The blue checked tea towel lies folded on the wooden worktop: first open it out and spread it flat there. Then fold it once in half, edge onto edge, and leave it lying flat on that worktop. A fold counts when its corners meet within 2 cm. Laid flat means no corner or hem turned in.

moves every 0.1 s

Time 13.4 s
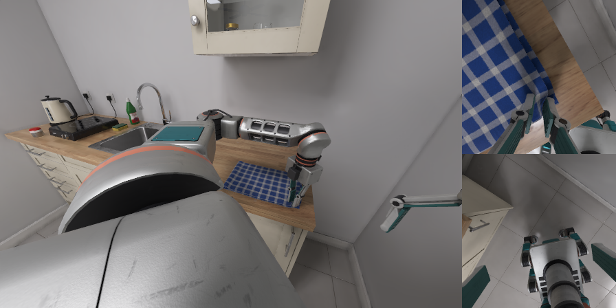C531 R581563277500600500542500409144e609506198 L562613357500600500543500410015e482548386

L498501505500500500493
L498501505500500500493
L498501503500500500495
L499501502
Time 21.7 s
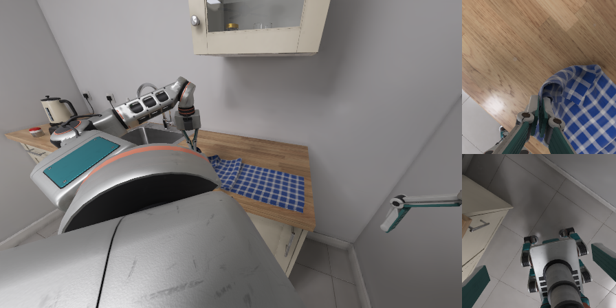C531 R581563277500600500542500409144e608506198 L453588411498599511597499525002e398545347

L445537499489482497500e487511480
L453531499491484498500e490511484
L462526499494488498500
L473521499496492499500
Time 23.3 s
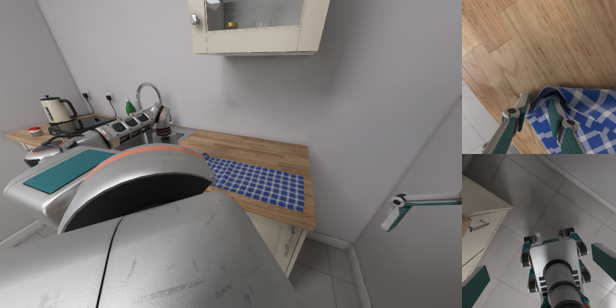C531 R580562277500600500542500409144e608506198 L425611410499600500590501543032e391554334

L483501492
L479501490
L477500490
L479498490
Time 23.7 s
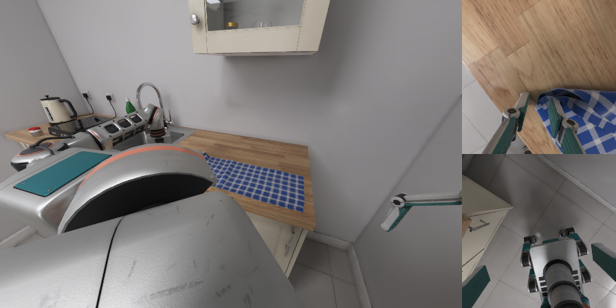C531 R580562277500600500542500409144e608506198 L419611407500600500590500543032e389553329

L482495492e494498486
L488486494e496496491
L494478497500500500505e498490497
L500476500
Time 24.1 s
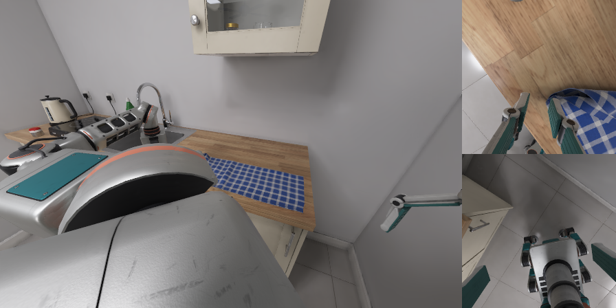C531 R581563277500600500542500409144e608506198 L415608405500600500590500543032e388552326

L505476502500500500514
L509476504
L511474505500500500505
L511476505
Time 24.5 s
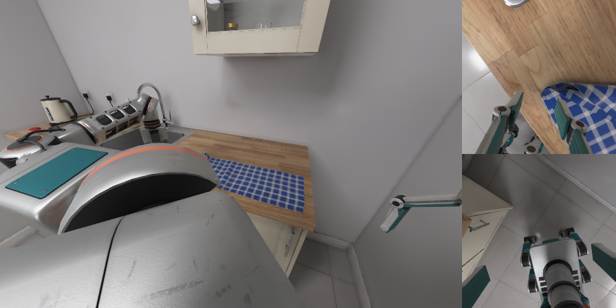C531 R581563277500600500542500409144e608506198 L418600406500600500590500543051e388548328

L510479504
L507487503
hold
hold
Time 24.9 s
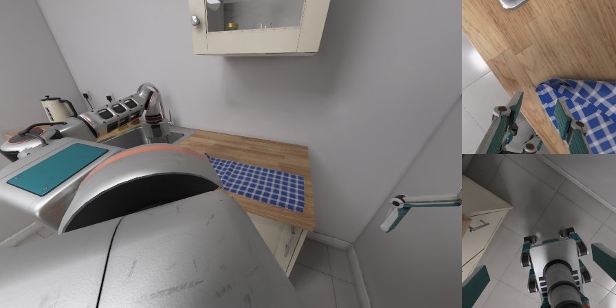C531 R581563277500600500542500409144e608506198 L420596407499600500590500543051e389544330

hold
hold
L508497502501506501500
L516495504503512501500e503500507
L525493506504518502500e504499509
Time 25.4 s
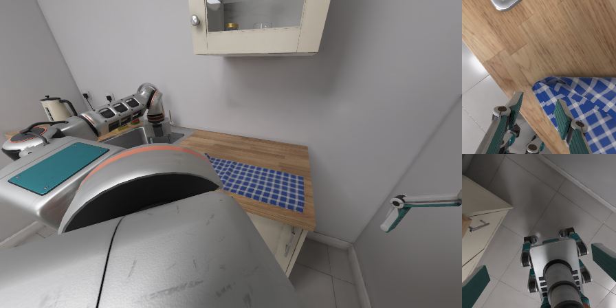C531 R581563277500600500542500409144e609506198 L422595408499600501592500539051e390544331

L530493508505522503500e505499511
L532493509506524503500
L533494509506525503500
L534495509505525503500
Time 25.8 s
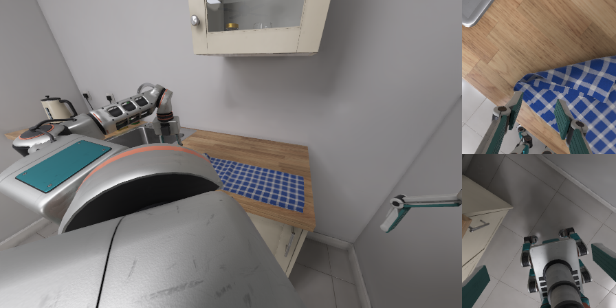C531 R581563277500600500542500409144e608506198 L432593411497600508599502512051e391544334

L534496509504525503500
L534498509504525502500
L534500509503525502500e509501516
L533503509501525501500
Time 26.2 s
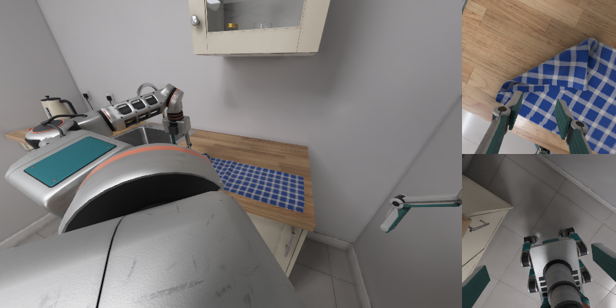C531 R581563277500600500542500409144e608506198 L443592414497599513599505486051e394542339

L532504510498525501500
L531507510495525501500
L530509510494525501500
L530512509494525501500
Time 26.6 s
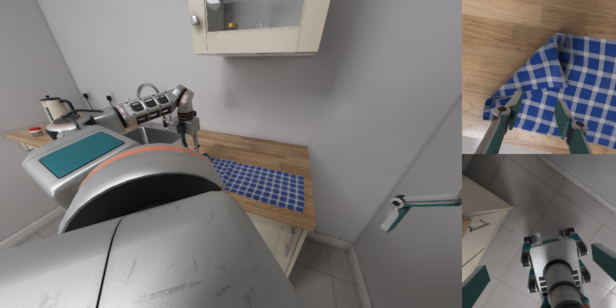C531 R581563277500600500542500409144e608506198 L452594417498600509591505460051e398540346

L528514509494525500500
L527517509495525500500e519503524
L526519508495524500500
L524520508496523500500
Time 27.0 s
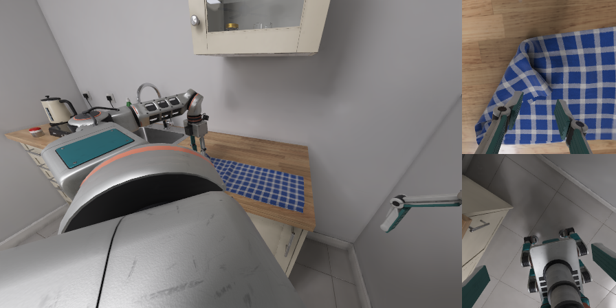C531 R581563277500600500542500409144e608506198 L460599419499600504579503439051e404540354

L521518507496521500500
L514513505
L508507502499508499500
L503503501
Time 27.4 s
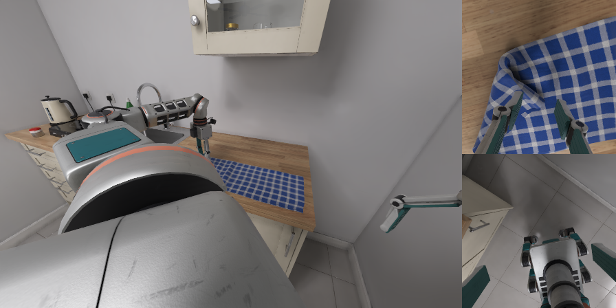C531 R581563277500600500542500409144e608506198 L465604421500600500567500426051e408541359

hold
hold
hold
L497507499500503500500
L494514497500506501500
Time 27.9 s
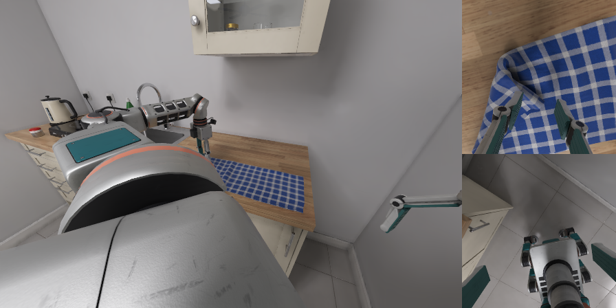C531 R581563277500600500542500409144e609506198 L465604421500600500566500425051e408541358

L492519497499507501500
L493520497
L495519498500503500500
L497516499500502500487
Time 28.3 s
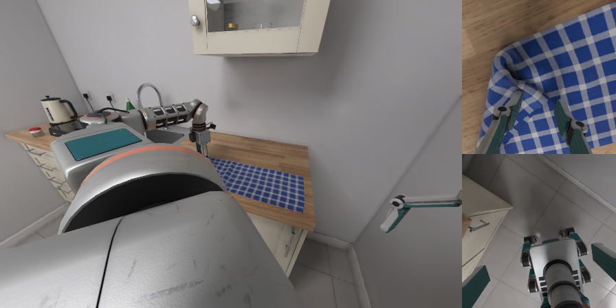C531 R581563277500600500542500409144e609506198 L463610420499600500562500421051e407541358

L497511501e499506499
L497506504500500500475
L496503506
L496501506500500500490
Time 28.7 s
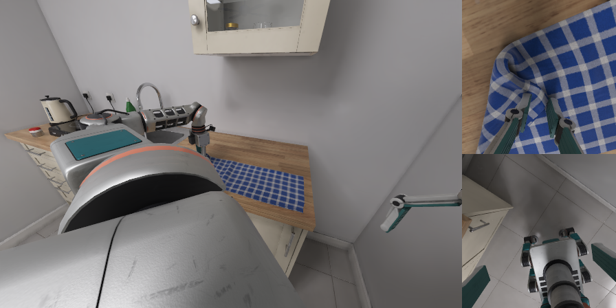C531 R581563277500600500542500409144e608506198 L462612421500600500561500421026e407542357

L495501506500500500490
L495501506500500500493
L495501507500500500492
L495501507500500500492
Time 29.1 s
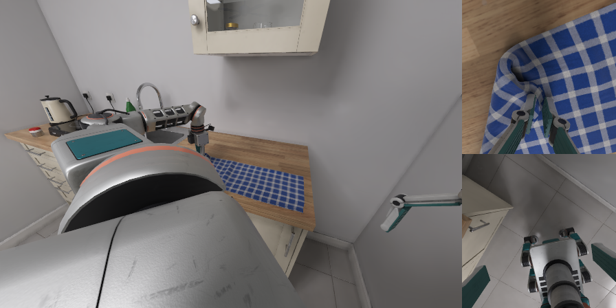C531 R581563277500600500542500409144e608506198 L460613423500600500561500421005e407542358

L497501505500500500495
hold
L499500501
L499499501
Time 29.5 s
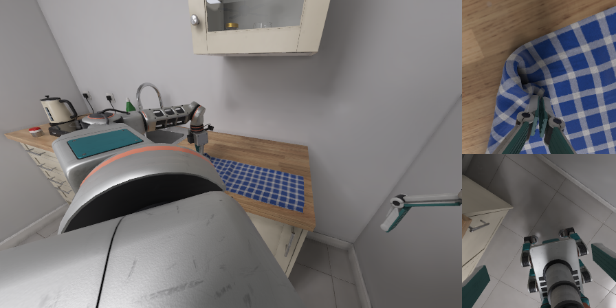C531 R581563277500600500542500409144e608506198 L460613424500600500561500421002e408542358

L497491503
L495483507
L493476509
L493475510
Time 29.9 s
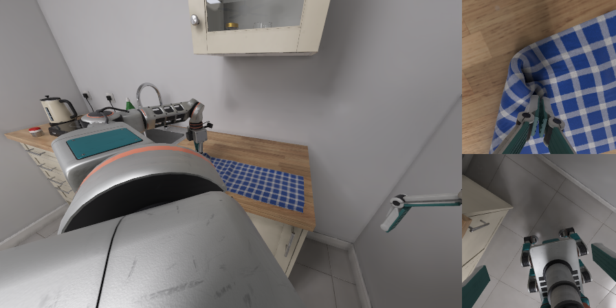C531 R581563277500600500542500409144e608506198 L459610425500600500561500421002e408541358

L494481508
hold
hold
hold
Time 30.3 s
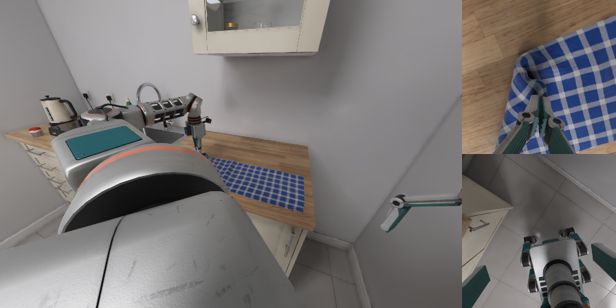C531 R581563277500600500542500409144e608506198 L457604427500600500561500421002e409539359

hold
hold
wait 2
L499499500
L495493503502502500500
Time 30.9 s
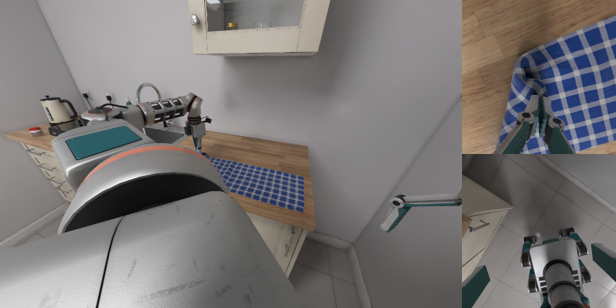C531 R581563277500600500542500409144e608506198 L457604427500600500561500421002e409539359

L490486507504504500500e495499495
L481478514507507501500e493497493
L473475519508509501500
L468484522504512500500
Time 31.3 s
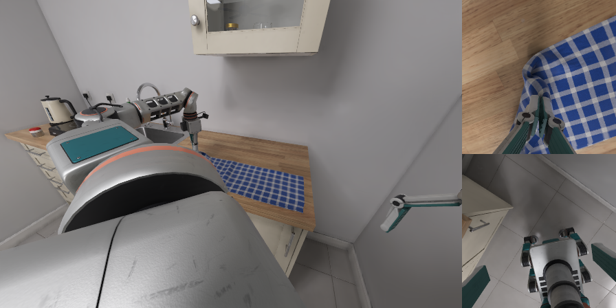C531 R581563277500600500542500409144e608506198 L451598432499600506555505417002e407538357

L466499522499513500500
L470510519495512500500
L476516515494509500500
L482518513496506500500
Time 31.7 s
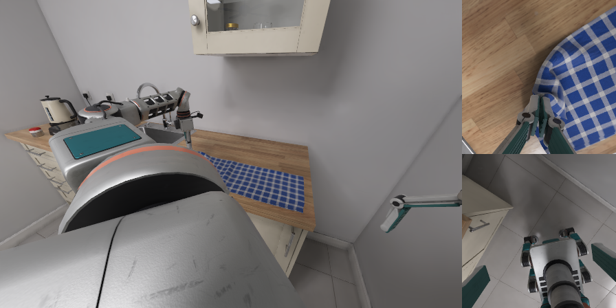C531 R581563277500600500542500409144e609506198 L442600437500600501545501411002e408537358

L486520512
L487523514
L487525515
L487524515e508510509
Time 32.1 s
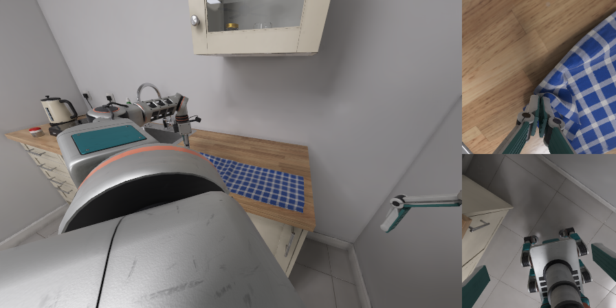C531 R581563277500600500542500409144e608506198 L438607441500600500543500410002e411538361

L488521514500500500530e508511508
L492515511
L494509509
L496505508
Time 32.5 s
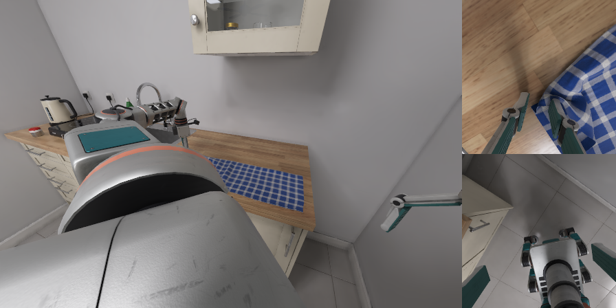C531 R581562277500600500542500409144e608506197 L435611444501600500543500410032e413541363

L496502509
L493502514
L491501520
L489501524
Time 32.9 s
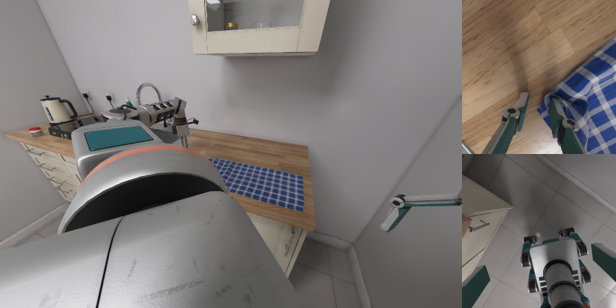C531 R581562277500600500542500409144e608506198 L433612448501600500543500410032e416541366

L489500525
L489499523
L491496519
L493487513
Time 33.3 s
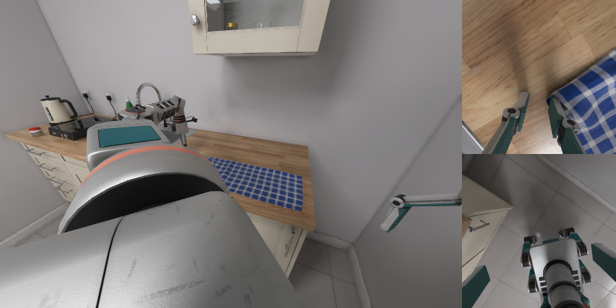C531 R581562277500600500542500409144e608506198 L430612455501600500543499410032e424542371

L497478507501500501505
L500475501
L502476496500500500514
L503476491500500500500
